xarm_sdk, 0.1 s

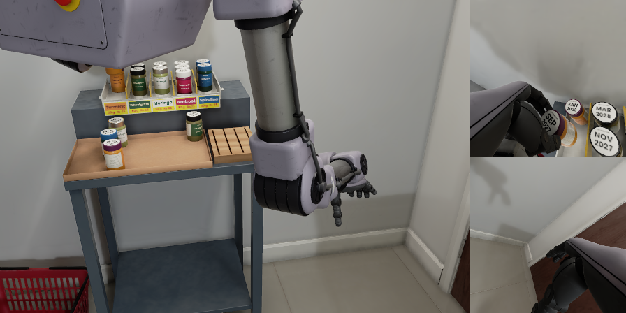R 513 -245 741, 18 -21 -96, 98 -6 20, 96, tips 15 -12 123, 26 105 124, 5 106 125, -16 106 122, -40 102 103. L 538 571 1075, 0 0 -100, -5 -100 0, 43, tips 15 -17 124, 23 -75 126, 5 -75 125, -12 -43 56, -28 -40 51. Base. Camera -425 -476 1365, 76 46 -45, 51 -86 -2
right.set_servo_cartesian([513.4, -244.6, 741.3, 168.4, 11.0, 84.4])
right.set_gripper_position(850)
right.move_thumb(15.0, -12.0, 123.1)
right.move_index(25.9, 105.4, 124.4)
right.move_middle(5.0, 106.3, 125.3)
right.move_ring(-16.1, 106.2, 121.7)
right.move_little(-39.7, 102.0, 103.2)
left.set_servo_cartesian([537.9, 571.2, 1074.8, -180.0, 0.0, -3.0])
left.set_gripper_position(378)
left.move_thumb(15.0, -17.2, 124.4)
left.move_index(23.0, -75.3, 125.7)
left.move_middle(5.0, -74.7, 125.1)
left.move_ring(-11.7, -42.5, 56.4)
left.move_little(-27.7, -40.1, 51.0)
base.move(0.0, 0.0, 0.0)

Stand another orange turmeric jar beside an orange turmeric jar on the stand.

right.set_servo_cartesian([513.5, -244.7, 741.3, 168.4, 11.0, 84.4])
left.set_servo_cartesian([537.8, 575.7, 1052.8, -180.0, 0.0, 7.5])
left.set_gripper_position(245)
left.move_thumb(16.1, -31.2, 122.4)
left.move_index(22.0, -68.0, 124.7)
left.move_middle(5.0, -68.5, 123.4)
left.move_ring(-11.6, -42.6, 56.3)
left.move_little(-27.5, -40.2, 51.0)
